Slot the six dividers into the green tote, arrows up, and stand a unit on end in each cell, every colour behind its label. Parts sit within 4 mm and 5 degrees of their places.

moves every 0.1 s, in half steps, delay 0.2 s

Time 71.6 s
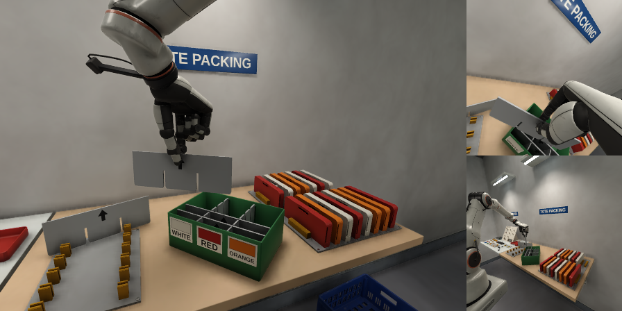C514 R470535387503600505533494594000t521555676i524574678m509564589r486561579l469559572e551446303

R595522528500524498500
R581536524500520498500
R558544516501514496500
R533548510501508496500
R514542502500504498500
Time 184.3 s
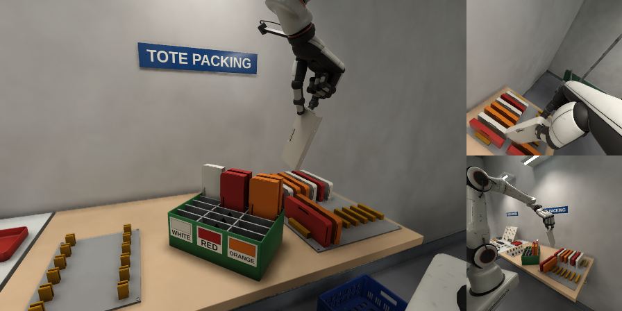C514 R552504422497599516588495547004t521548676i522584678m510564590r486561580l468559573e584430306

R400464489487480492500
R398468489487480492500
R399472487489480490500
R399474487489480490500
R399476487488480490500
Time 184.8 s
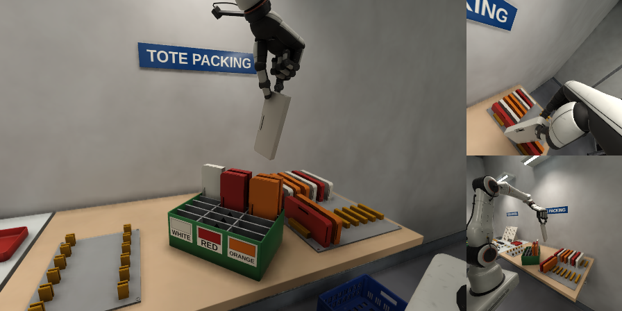C514 R525494419505600505578493563004t521548676i522584678m510564590r486561580l468559573e572433315

R398480489488480490500
R398484489489480492500
R401490487489480492500
R407496488489480492500
R415506490489482492500
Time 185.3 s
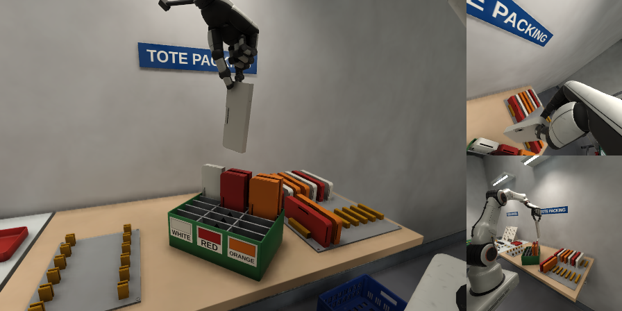C514 R497488415516599496564493577004t521548676i522584678m510564590r486561580l468559573e553443326

R424520491491486492500
R440534494493488495500
R466540496496492497500
R488534498498496500500
R500518500
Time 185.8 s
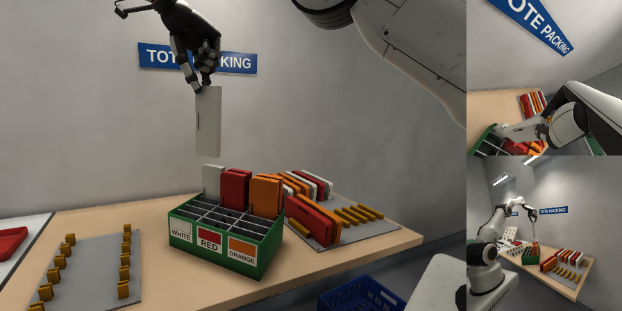C514 R477493413524597491552495585004t521548676i522584678m510564590r486561580l468559573e532461334

R502504500
hold
hold
R504498501
hold
hold
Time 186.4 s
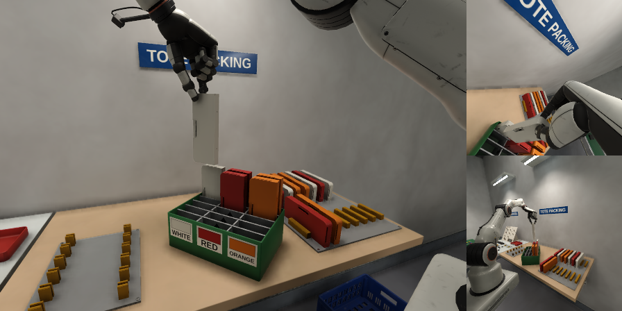C514 R476497412524597491551495586004t521548676i522584678m510564590r486561580l468559573e532462334

hold
R506498499
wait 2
R504498501
hold
R504498499
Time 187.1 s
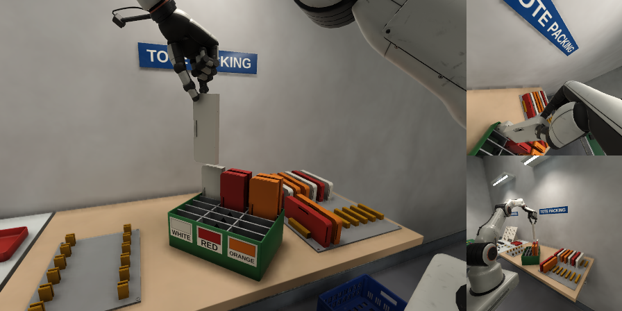C514 R476497412524597491551495586004t521548676i522584678m510564590r486561580l468559573e532461333

R503508494502500498500
R498522489505498497500
R496534487505498495500
R496536487505498495500
R499550492
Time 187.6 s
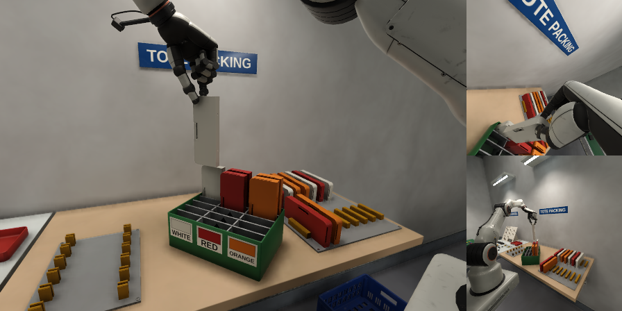C514 R476500412525596492551494586004t521548676i522584678m510564590r486561580l468559573e533460332

R501566496502500500500
R502574500
R502568498
R504554499
R504538499
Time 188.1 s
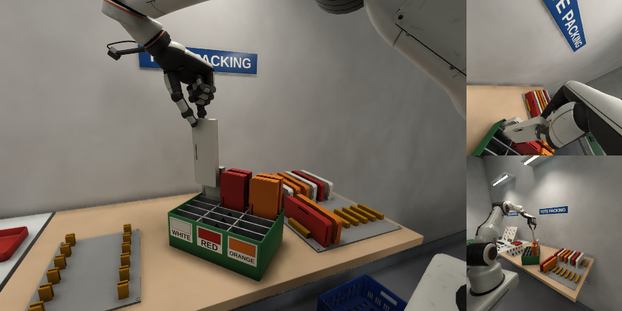C514 R475516410528596495550490586004t521548676i522584678m510564590r486561580l468559573e534458330

R504526501
R502522500500500500500
R502514500
R502506498
R504500499
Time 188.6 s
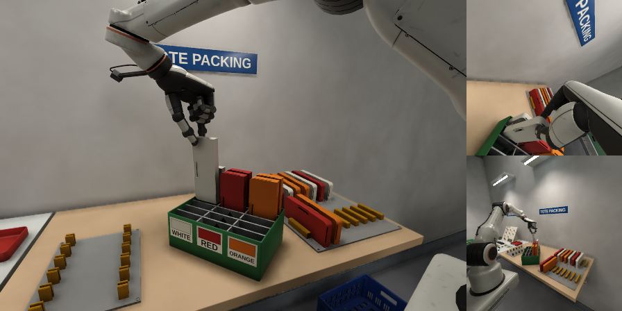C514 R475528410528596495550490586004t521548676i522584678m510564590r486561580l468559573e533458330

hold
hold
hold
hold
R502518500
R502538500
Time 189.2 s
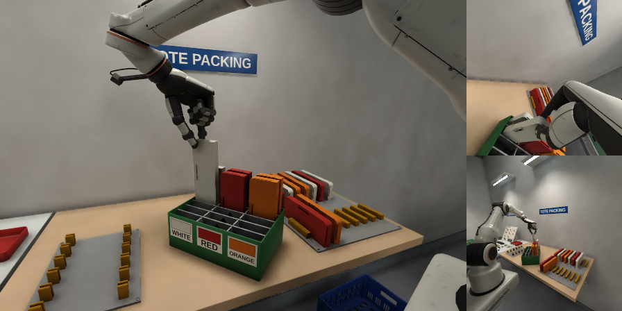C514 R475529410528596495550490586004t521548676i522584678m510564590r486561580l468559573e533458330

R502552500
R500552500
R502548498
R502540498
R502534498
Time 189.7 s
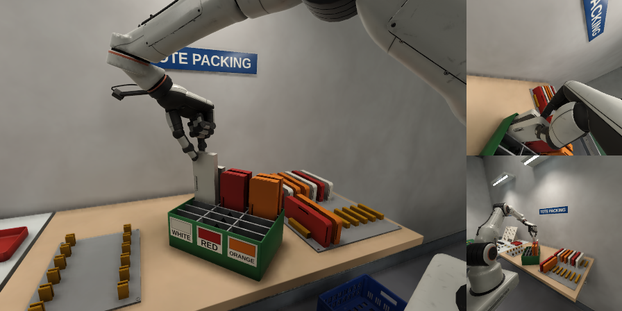C514 R475540410528596495550490586004t521548676i522584678m510564590r486561580l468559573e532460331

R502528500
R504518501
R504512499
R502506498
R502504500
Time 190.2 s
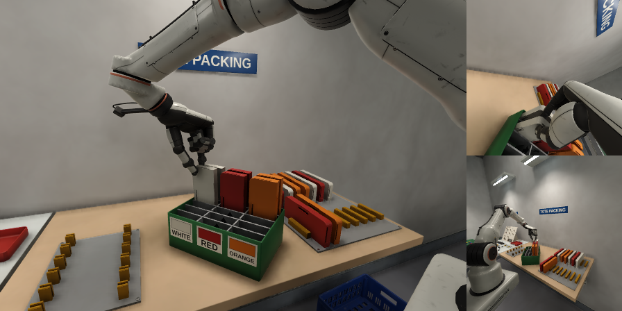C514 R475549410528596495550490586004t521548676i522584678m510564590r486561580l468559573e530462332

hold
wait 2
R502500498t502513496i502487496
R503500496t501500500i500499500
R501500496t500499500i500501500
R501498496t500499500i500501500
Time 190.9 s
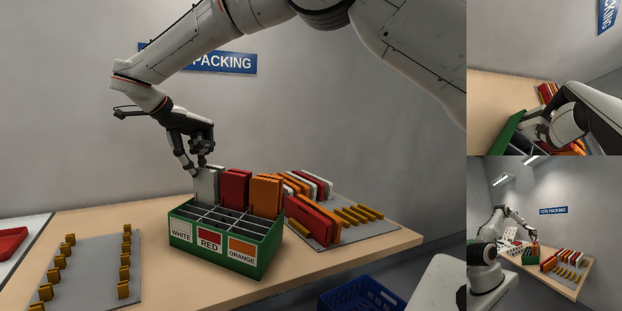C514 R475550410528596495550490586005t521548676i522585678m510564590r486561580l468559573e530463332

R502492498t500498500i500501500
R502486498i500501500
R504484503
R505484505
R507488507t500499500i499501500m500500503r500498503l500499502
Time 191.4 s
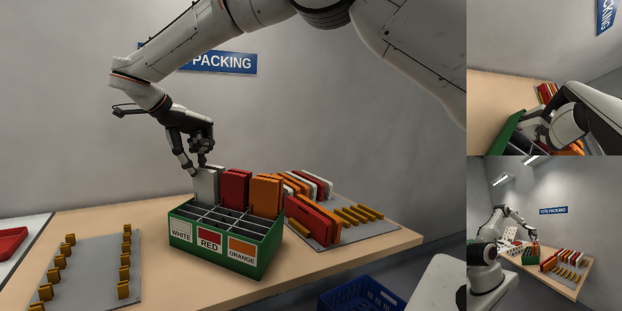C514 R474549410528596495550490586009t521545676i522587678m510564590r486561580l468559573e530462332

R507486505m499501506r500499505l500499505
R508470501i500501500m499499506r500499505l502496506
R510450500t500502500i500496500m499498513r500498511l502498510
R529446495502506502500t501502500i501496499l501499507
R554454491501510504500t501510498i501488497m500500504r500499503l501501502
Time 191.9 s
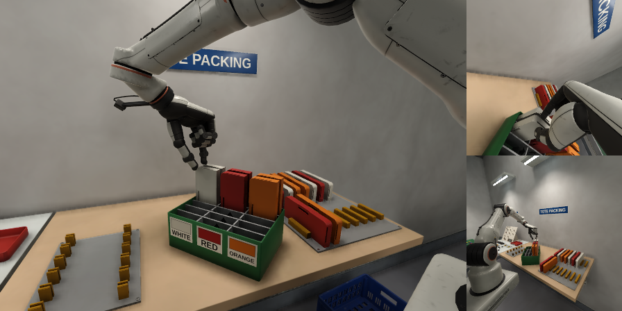C514 R475543411528596495550490586010t521544676i522589678m509563596r486559585l469556578e532461331

R582466485503514507500t500503500i500499500m500500502r500500502l501500501
R600478482503518507500t500505499i500495499m500500499r500500499l501500499
R609490482503520507500t499497501i499504501m500500502r500500502l500500501
R609500482503522507500t500502499i500498499m499500500r500500501
R609504480503522505500t500497501i499504501m500500501
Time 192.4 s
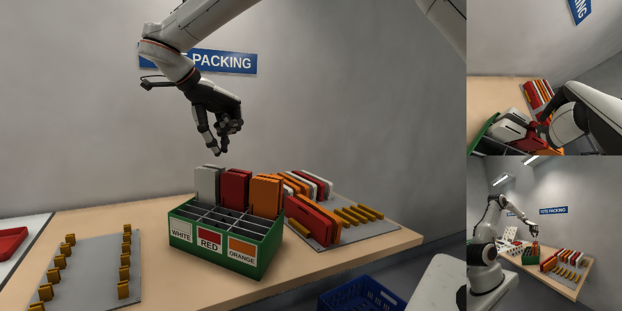C514 R492534408523597495559490580000t522551676i523582677m509562605r486557593l470556584e545447326

R609506480505520505500t500498501
R611508480505520505500
R609508480503522505500
R607510479503522505500
R607512479503520505500
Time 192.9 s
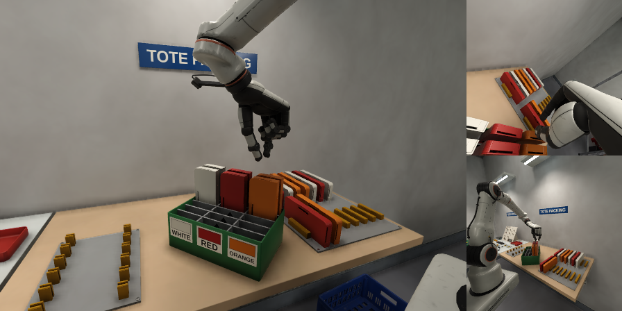C514 R524536402513599496576493565003t521548677i522584678m509562605r486557594l470556584e564436318

R607518479503520505500
R607524481503520505500
R603534481503520505500
R598544482505520505500
R588554484503518505500
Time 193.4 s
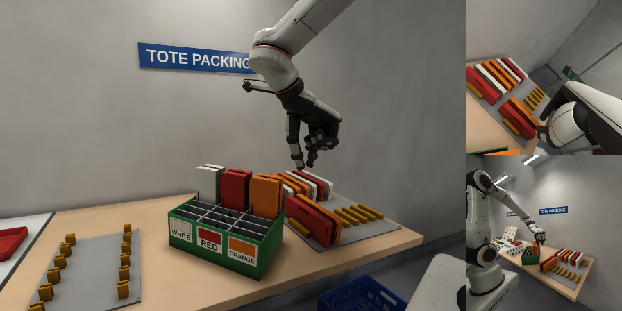C514 R552541397506600497587496549003t521548677i522584678m509562605r486557594l470556584e579430308

R580566485504516503500
R561582488504512501500
R544590491502508500500
R523576496
R509556497500502498500
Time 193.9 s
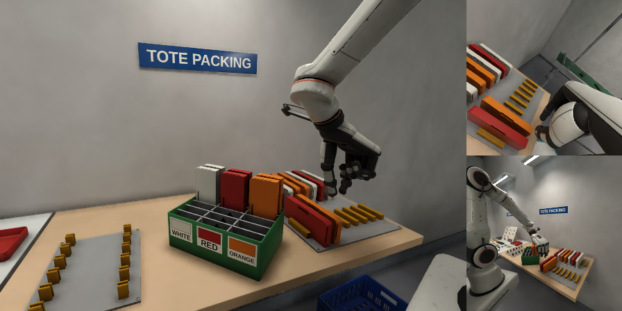C514 R573560393501600500593499536003t521548677i522584678m509562605r486557594l470556584e584430307

R502528500
R500508500
hold
hold
hold
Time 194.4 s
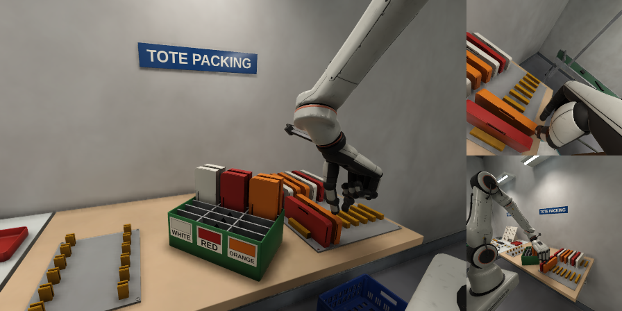C514 R575570392501600500594499535003t521548677i522584678m509562605r486557594l470556584e580431315

hold
R500498500
R498498502
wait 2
R500500498
hold
